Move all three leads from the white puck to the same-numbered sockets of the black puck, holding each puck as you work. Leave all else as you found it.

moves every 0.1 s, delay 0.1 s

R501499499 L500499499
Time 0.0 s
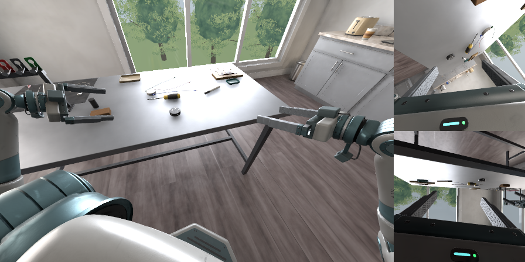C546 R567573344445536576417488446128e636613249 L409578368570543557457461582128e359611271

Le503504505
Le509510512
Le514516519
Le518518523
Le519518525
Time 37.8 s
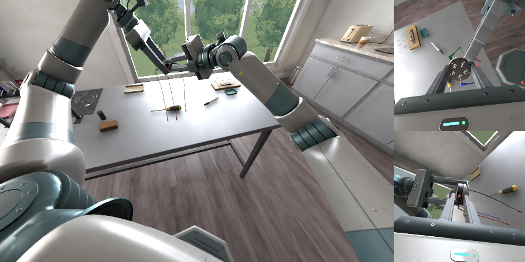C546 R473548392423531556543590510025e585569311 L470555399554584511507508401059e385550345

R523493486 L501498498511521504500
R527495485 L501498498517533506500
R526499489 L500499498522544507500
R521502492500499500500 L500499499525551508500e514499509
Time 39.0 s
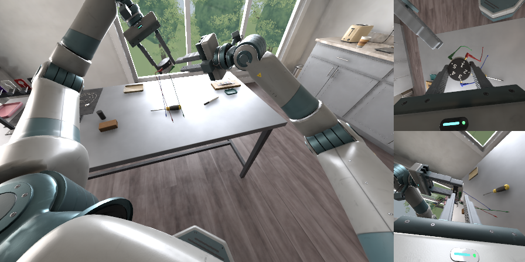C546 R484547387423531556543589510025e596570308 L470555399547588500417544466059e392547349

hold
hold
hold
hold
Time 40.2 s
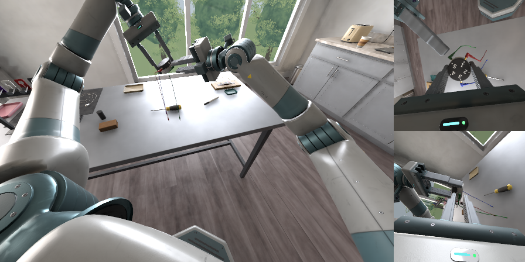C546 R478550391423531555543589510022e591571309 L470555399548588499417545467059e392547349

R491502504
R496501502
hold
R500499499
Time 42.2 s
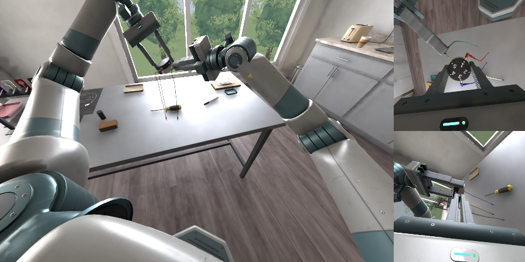C546 R479548390423531556543589511007e591570309 L470555399547588499417545467059e392547350

R494493500
R495496501
R497498500
hold
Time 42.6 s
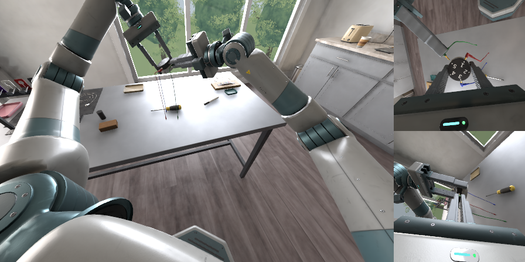C546 R477546390423531556544589511007e590568310 L470555399548588499417545467059e392547349

hold
hold
hold
R500499499
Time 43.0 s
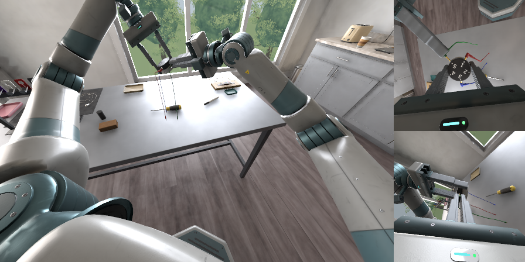C546 R477546390423531556544589511007e589568310 L470555399548588499417545467059e392547349

R499500499501500501500
R496501501
R495502502
R494501503501499500500
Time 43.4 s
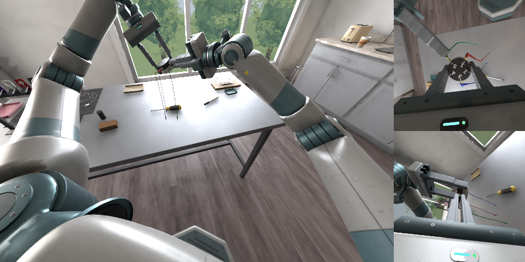C546 R476547391423530556543590512007e589568310 L470555399547588499417545467059e392547349

R494501503
hold
hold
hold
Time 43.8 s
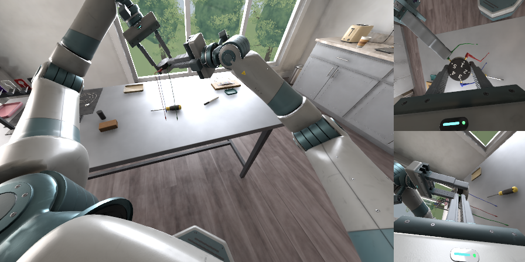C546 R474547392422530555543589512007e587568311 L469555399547588500417544467059e392547349

hold
hold
hold
hold
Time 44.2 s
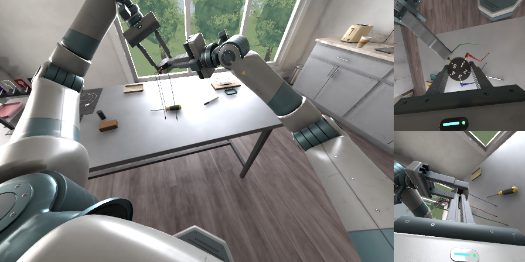C546 R474547392422530555543589512007e587568311 L469555399547588500417544467059e392547349

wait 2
R499499499
R498500500
hold
R497500500
hold
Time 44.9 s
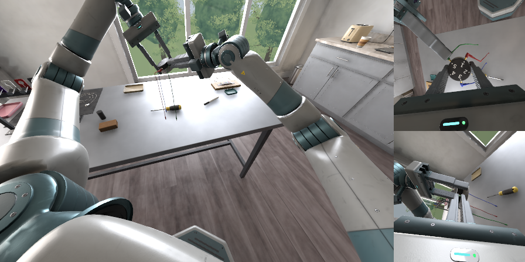C546 R474547392422530555543589513007e587568311 L469555399547588500417544467059e392547349

R498500500500500500518
hold
hold
R501498498
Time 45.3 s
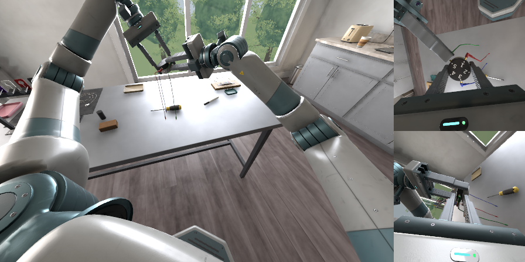C546 R473548393422530555543589512025e586568311 L470555399547588499417545467059e392547349

R502498497
R508496493 L501498500500498500500
R516494488 L500499502499495501500
R527494483500501500500e521505492 L498499510495485503500
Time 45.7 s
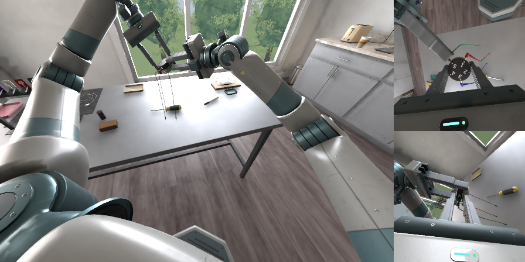C546 R474547392422530555543589512025e587568311 L470555399548588500417545466059e392547349

R534495480 L496499518491474505500e508487504
R536499481499501500500 L493499529488460507500e511480505
R532503485 L491499537486450508500e516479507
R521503490 L489499542486443508500e519480508
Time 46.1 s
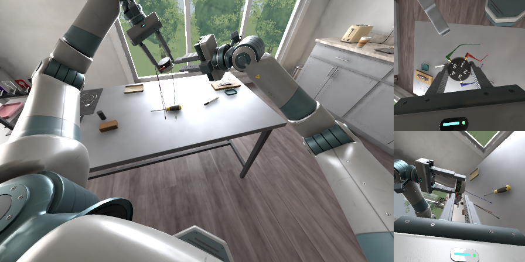C546 R484547386423530556543589512025e595571308 L468556406542591504429535439059e394544350

R511501494 L488499544487440507500
L487499545489438505500
L487500545491437504500
L488499544494436502500
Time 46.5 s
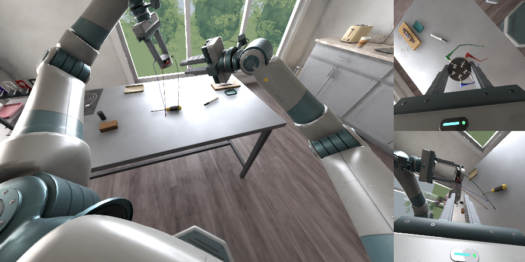C546 R488548385423530556543590511025e599572305 L464556420530595513481519404059e400539353

L488500544496436501500
L489500544498436499500e528488509
L489501544500437497500
L488502545503437496500
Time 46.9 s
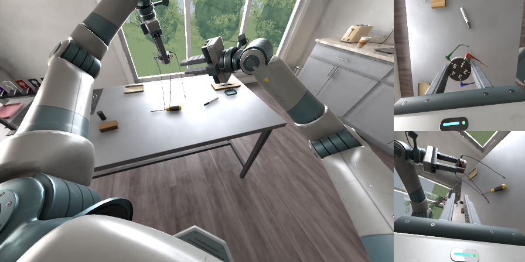C546 R488548385423530556543590511025e599572305 L460557435516596523549513414059e408535356

L488502544505437494500
L490507541506437492500
L492514536506438489500
L496529527505438486500
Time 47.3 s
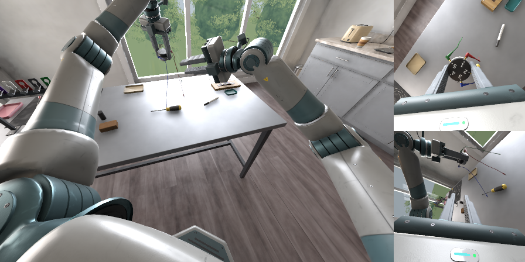C546 R488548385423530556543590511025e599572305 L457558449502594533594510466059e418532359

L499543517503440484500e512523506
L500556507500445483500
L497563500498453484500
L488567492494466488500
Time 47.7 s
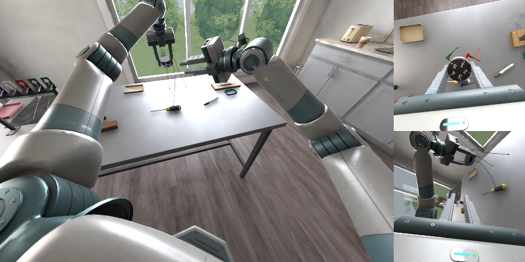C546 R488548385423530556543590511025e599572305 L456572455496594534595493530059e422538361

L479569487490479492500
L470570483487490495500
L466570481485496497500
L464570480485498498500
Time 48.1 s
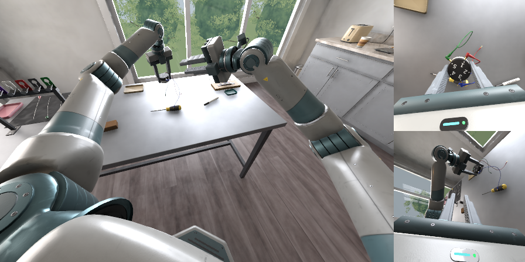C546 R488548385423530556543590511025e599572305 L449595452497597523584490554059e418550361

L463568480485499498500
L464564481487500499500e500523498
L466558483491500501500e497520498
L468547486497500503500e486523492
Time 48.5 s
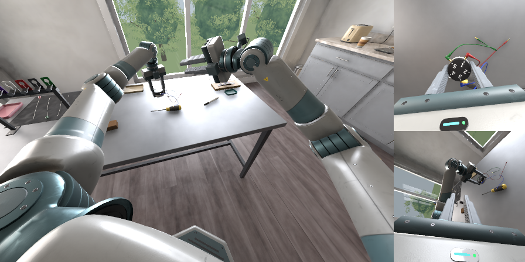C546 R488548385423530556543590511025e599572305 L437618446499600507583497555059e415559360

L471536488503500505500
L476526491506500505500
L483520494506500505500
L490514496
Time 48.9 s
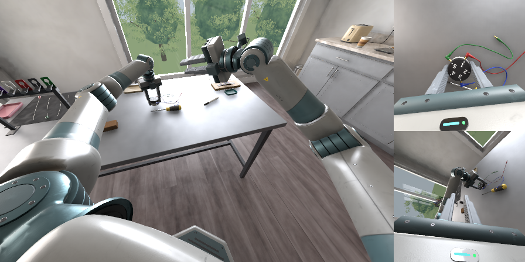C546 R488548385423530556543590511025e600572305 L428630443494599509583500555059e408566356

L496510497
L499505498
hold
hold
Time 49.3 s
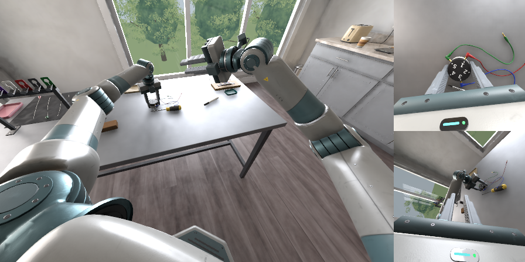C546 R488548385423530556543590511025e599572305 L426634443492599511583500556059e404569354

hold
hold
hold
hold
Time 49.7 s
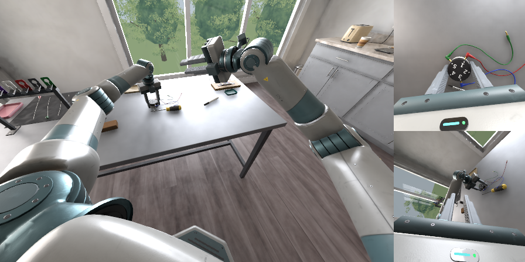C546 R488548385423530556543590511025e599572306 L426634443492599511583500556059e404569354

hold
hold
L500499499501500500510
L500499499501500500507
